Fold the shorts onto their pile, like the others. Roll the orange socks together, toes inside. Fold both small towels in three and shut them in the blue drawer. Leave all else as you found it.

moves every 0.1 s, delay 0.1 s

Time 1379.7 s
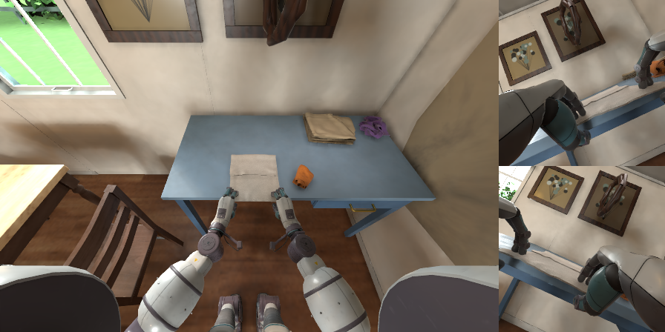C552 R532683344480570568500430572032t522534653i530584654m506588654e588645184 L483683344521570568499570428034t521468653i530415654m506412655e407646195 E500552

R498504501504500500500t500500501i500499500m500497500e489502497 L500502500506500500500t500498500i500502500m500500499e512502492
R498504501505500499500t500498500i500501500m500501500e537496516 L499502500507500500500t500499500i500501500m500502500e508501495
R501503499507500500500t500505499i500497499m500498500e566491528 L501501499507500500500t499503501i500498501m500500501e501500499
R503501498508500500500t500503500i500498500m500497500 L502500500507500500500t499499500i500502500m500504500
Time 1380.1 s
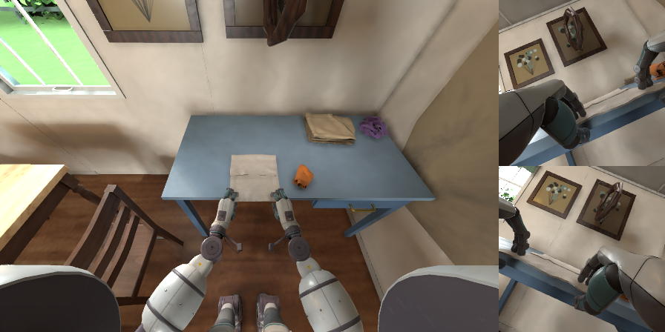C552 R532683345480565573500425567032t521532653i530584654m506587654e585646184 L483683345521565573500575434030t522465653i530418654m506413654e412647193 E500552

R502500498506500500500t500504500i500497500m500495500 L501500499506500500500t500497500i500504500m500505500
R499498498504500500500i500497501m500495500 L499498499504500500500t500496500m500506500
R499498498502500500500t500504500i500496500m500494500 L499498498502500500500t500496500i500504500m500505500
R500498498i500496500m500494500 L500497499t500497500i500504500m500506499
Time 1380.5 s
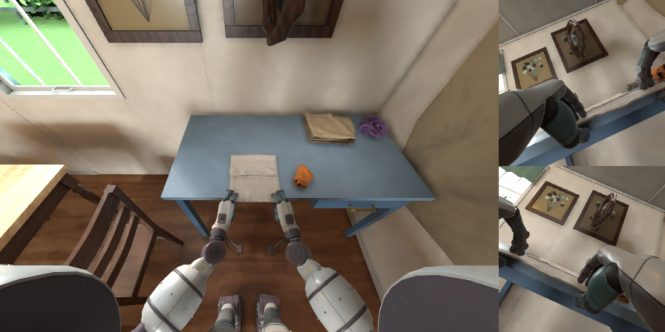C552 R532683344480558579501420560025t522537653i530581654m506583655e600643191 L483683344521558578499580440024t522464653i530420654m506418655e407646195 E500552

R501498499t500503500i500495500m500494500 L500497499t500497500i500504500m500506499
R500498499t500503500i500495500m500494499 L500497499t500497500i500504500m500505500
R500498499t500504500i500495500m500493499 L500498499t500497500i500504500m500504500
R500497499i500495500m500493499 L500498499t500496500i500504500m500505500
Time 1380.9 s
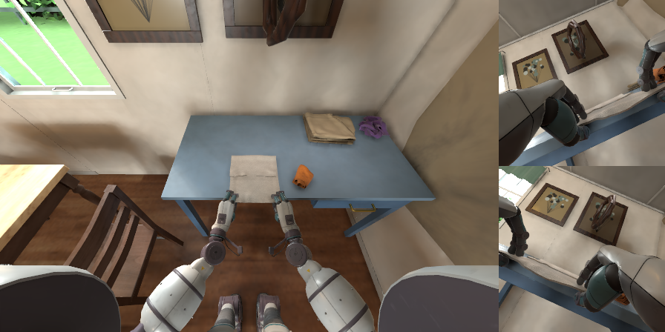C552 R532682344480558579500419559016t522540653i530575655m506578655e600643191 L483682344521558579499581441015t522460653i530425654m506424654e406646195 E500552

R500498499t500504500i500495500 L500498499t500496500i500504500m500505500
R500498499t500504500i500495500m500494500 L500497499t500496500i500504500m500505500
Rt499504500i500494500m500494500 Lt500496500i500505500m500505500
Rt499504500i500494500m500494500 Lt500496500i500505500m500506499
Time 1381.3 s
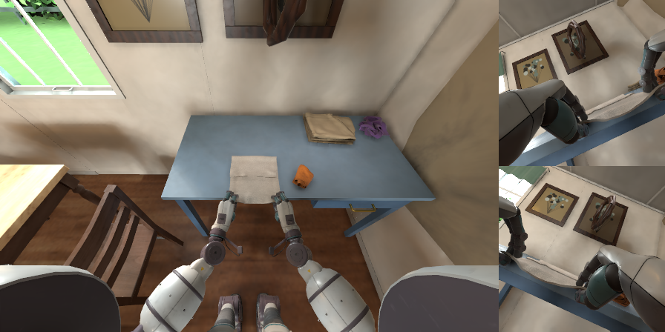C552 R532680343480558579500419559006t522544653i530570655m506572655e600643190 L483681344521558579499581441006t522456653i530430655m506429655e407646194 E500552

R500500500t499505500i500493499m500493499 Lt499496500i500505500m500506499
Rt500506500i500492499m500492499 Lt499495500i500506500m500506500
Rt500508499i500497499m500497499 Lt500494500i500507499m500506500
R500502500t500510497i499491497m501494497 Lt500494498i500505498m500503498
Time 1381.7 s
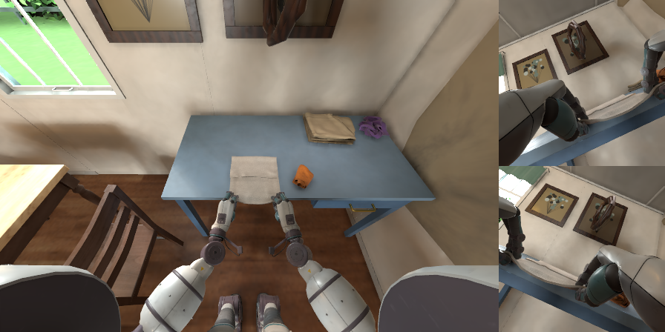C552 R532680343480558579500419559001t521545654i530567656m505568656e600643190 L483680344521558579499581441001t521454654i530433656m506433655e407646194 E500552

Rt501518494i499487495m501491496 Lt501486496i499511496m500506497
Rt502524492i499484494m501489496 Lt502479493i499515495m501509496
Rt502524492 Lt502478493i499517494m501510496
hold
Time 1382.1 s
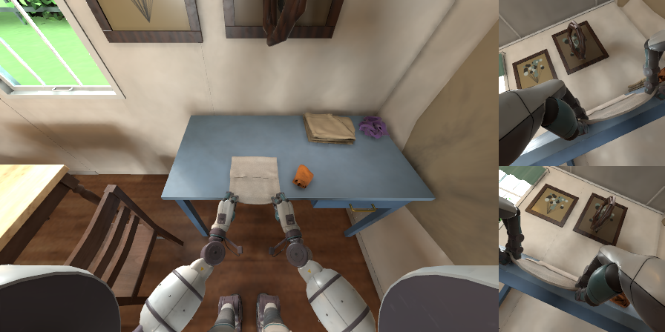C552 R532680343480558579500419559000t521545655i530563655m506566656e601643190 L483680344521558579499581441000t521453654i530434656m506434655e407646194 E500552

hold
hold
R500499504497500500500 L500497504497500499500
R500493506494500501500 L500492506494500499500e527504483
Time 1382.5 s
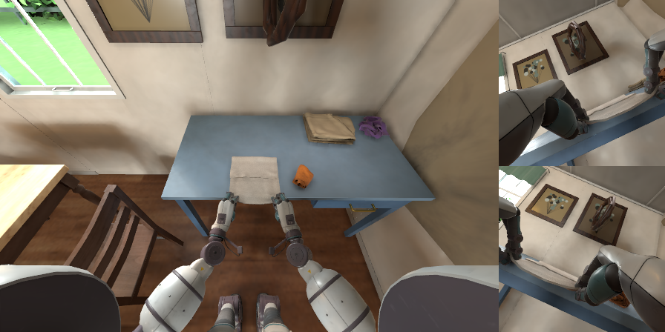C552 R532680343480558579500419559000t521545655i530563655m506565656e601642190 L483680344521558579499581441000t521453654i532435656m506435656e407646194 E500552

R501489507493500501500e477505489 L500489507493499499500e534505482
R501487507493500500500e495502500 L500486506493499500500e527504488
R501485509493499500500e518498513 L499484508493500500500e504502502
R500485509492499500500e533495524 L500484509492500500500e477499520
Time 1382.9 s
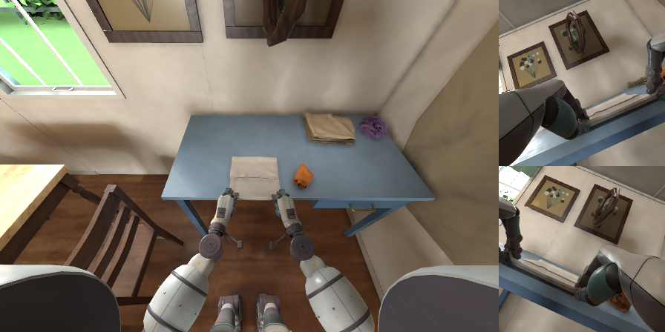C552 R532675346480565574500425566000t521545655i530563655m506562655e594644187 L483675346521565573500575434000t521453654i532435656m506436655e417648189 E500552

R500484510491500500500e546491535 L499484510491500500500e457497535
R499485510489500500500 L499485510489500500500e450494545
R499483512486500500500 L500483513487501500500
R501480516484500500500 L500480517485501500500
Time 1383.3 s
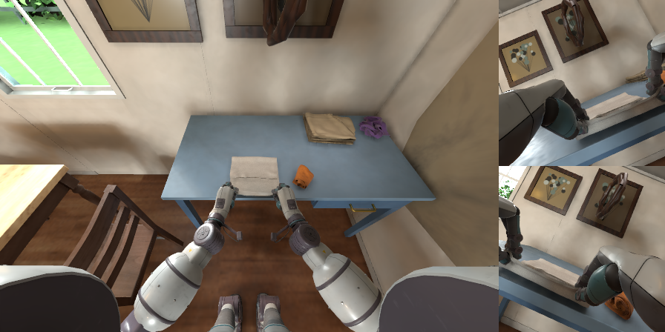C552 R532669349479573565500434575000t521545655i530563655m506562655e610641199 L483669349521574564501566425000t521453654i532435656m506436655e405647200 E500552

R501481518483499500500 L500481519483500500500
R501483519483499500500 L500482520482500500500
R500482521482499500500 L500481521482501500500e480490564
R500481522482500500500 L500481522482501500500e486490563
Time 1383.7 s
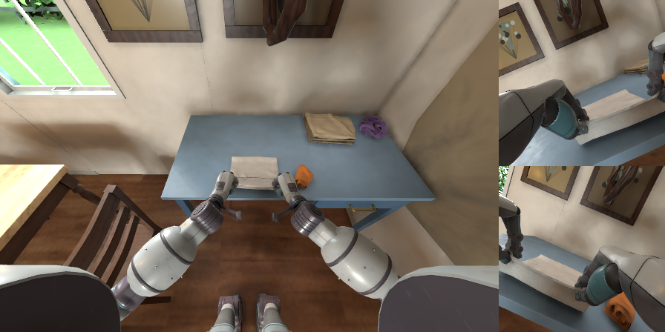C552 R532663355479586547500452588000t521545655i530563655m506562655e626635223 L483662356521586547501548412000t521453654i532435656m506436655e391644223 E500552

R500483523482500500500 L499483524482500500500e493490561
R500486524482500500500 L500486525482500500500
R501489525482500500500 L499489525482500500500
R501492525482500500500 L499493525482500500500
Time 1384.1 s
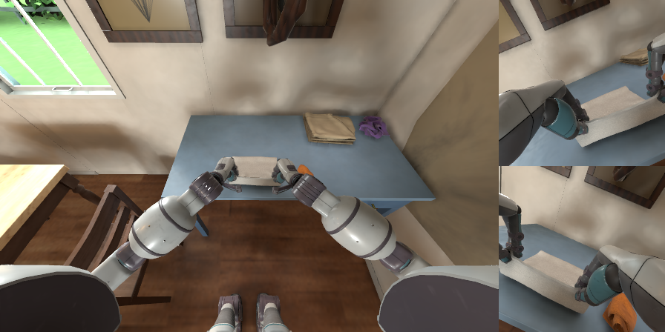C552 R532657364479595525500475597000t521545655i530562655m506561654e630630246 L483656365521595525500525403000t521453654i532435656m506437655e388640247 E500552

R500496524482499501500e495490547 L500496525482500500500
R500499524482499501500e492490546 L500498526482500500500
R501501525482500500500e488491544 L499501526482500500500
R500501526482500500500 L500502527482500500500
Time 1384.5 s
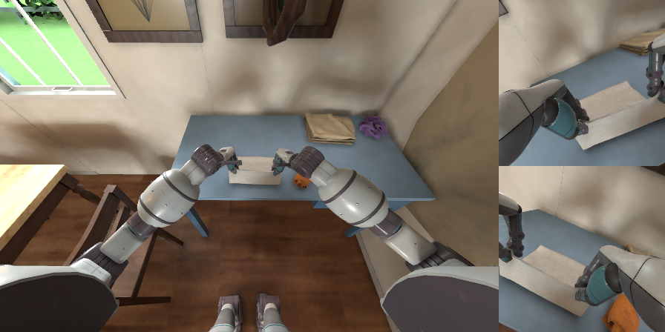C552 R532656372479598500499499600000t521545655i530562655m506561654e628626265 L483655373521598501500501400000t521453654i532435656m506437655e392637266 E500552

R500502526482499500500 L499502527482499500500
R500504525482499500500 L500504526483499500500
R501504525483499500500 L499504525483499500500
R501505525484499500500 L500505525483499500500
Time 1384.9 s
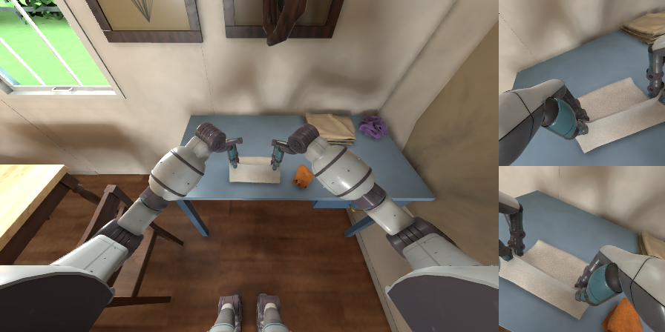C552 R532657381479595476498524597000t521545655i530562655m506561654e620623281 L483657383522595477500476403000t520454654i532436656m506437655e400634283 E500552

R500508524483499499500 L500507526483499500500
R500512524483499499500 L500512525483499500500
R500515525483499499500 L499515525484499500500
R500517524484500499500 L499517524484499500500
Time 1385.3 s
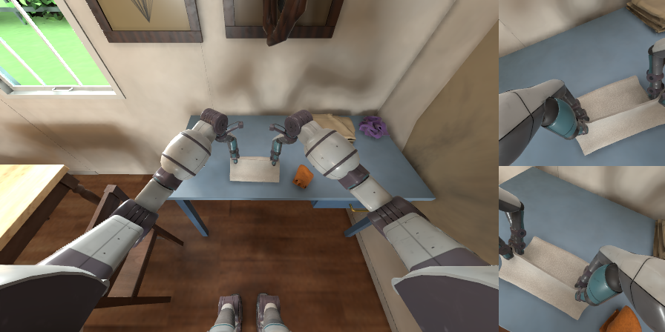C552 R532661390480586454497547588000t521545655i530562655m506561654e610620296 L483660392523586455501453412000t520454654i532436655m506437655e409628297 E500552

R500517522486500499500 L499517522486499500500
R500516518487499499500 L500515520487499500500
R500515515489499499500 L500514516489500500500
R500512513491500499500 L500512514491500500500
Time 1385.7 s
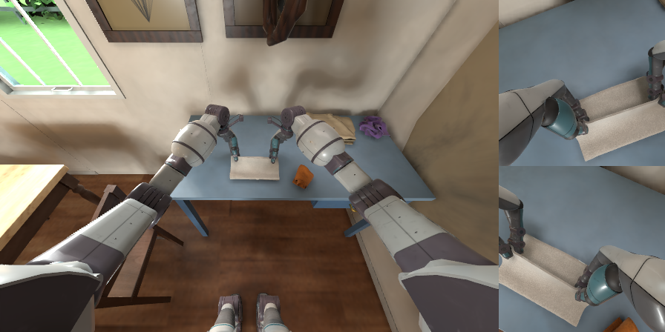C552 R532667397481575436497564577000t521545655i530562655m506561654e598616308 L483667399524575438502436423000t520454655i532436655m506437654e419622309 E500552

R501511511492500499500 L499512511492500500500
R501510508494500500500 L500510509494500500500
R500506505497500500500
hold
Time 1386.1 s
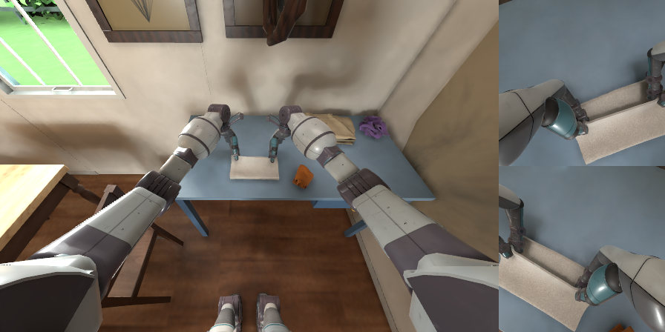C552 R532671401481568429497572569000t521545655i530562655m506561654e589612316 L483671403524567430501428431000t520454655i532436655m506437654e427616316 E500552

hold
hold
hold
hold
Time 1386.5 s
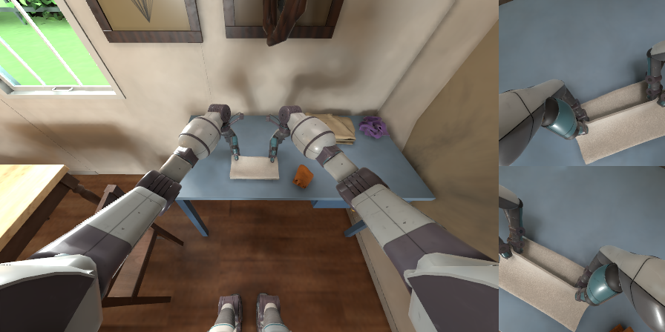C552 R532671401481568429497572569000t521545655i530562655m506561654e589612317 L483670404524568431502428430000t520454655i532436655m506437654e427616317 E500552

R500501503 L500501503500500501500
R500500505500500499500 L500500504
R500500506 L500500505500500501500
R500500506 L499501504
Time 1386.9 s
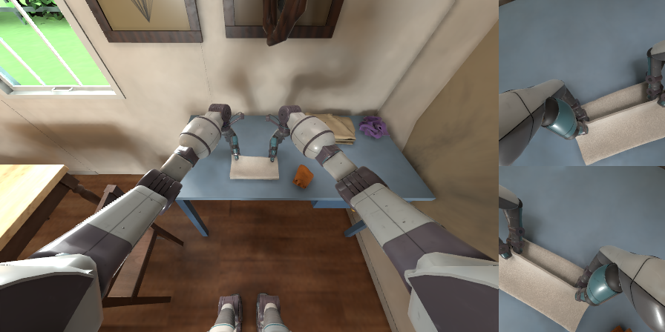C552 R532671402482568429498572569000t521545655i530562655m506561654e588611317 L483671404523568431502428430000t520454655i532436655m506437654e428616318 E500552

R500502504 L500501503
R501501503i499488495 L500501502
Rt502519494i499492497m500499498 L500499501t502483494i498509496m500503498
R501498500t501512497i499498499m500501500 Lt502489497i498504498m500500499
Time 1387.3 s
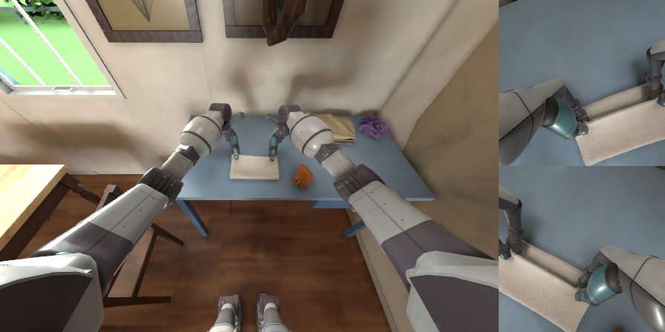C552 R532671404482568429498572569000t521545655i530561654m506561654e586610319 L483671406523568431503428430000t520454655i532436655m506437654e429614319 E500552

R500498499t501504498i500506500m500507500 L499498499t501498499i498493501m500495500
R500497498t501507498i500506501m500503500 L499498498t502496499i499499499m500498500
R500497497t501504498i500506499m500506501 L500497497t502499499i499497498m500495500
R500497497t501504499m500503501 L500497497t501498499i499501498m500498500
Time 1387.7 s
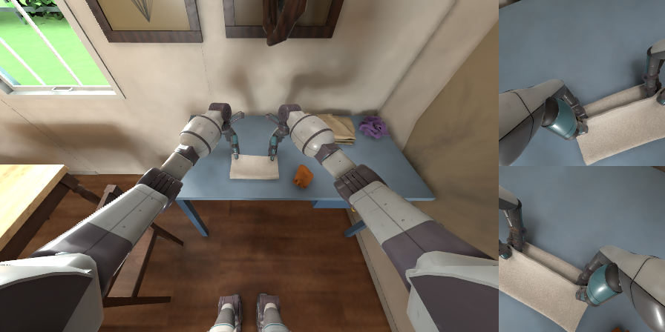C552 R532670404482568429498572569000t521547654i530568656m506566654e587610318 L483670405523568431503428430000t521453654i530431656m506434654e428615319 E500552

R501497497t501499499i500505498m500507501 L500497498t501502499i499497498m500494500
R500497498t501499499i500502498m500502500 L500497499t501501499i500499499m500498500
R500498501t501495499i500505498m500504499 L501497501t501505499i500495499m500496500
R499498505501500500500t500496500i500502500m500501499 L500497505t500504500i500497500
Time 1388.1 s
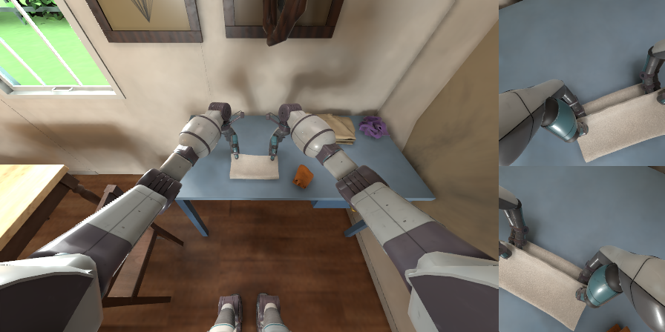C552 R532669403482568429498572570004t522548652i530572653m506571655e588611318 L483669405523568431503428430004t522454653i529429653m506429654e428615318 E500552

R500497511t500493501i500504502m500505500 L500497511501500500500t499506501i500495501m500495500e502490509
R500496515502500500500t499494501 L500497515e500486512
R500496517502500500500t500492501i500505501m500507501 L500496516502500500500t500506500i501495501m500494500e501486512
R500496516503500500500t500498500i500501500m500502500 L500496515503500500500t500502500i501499501m500498500
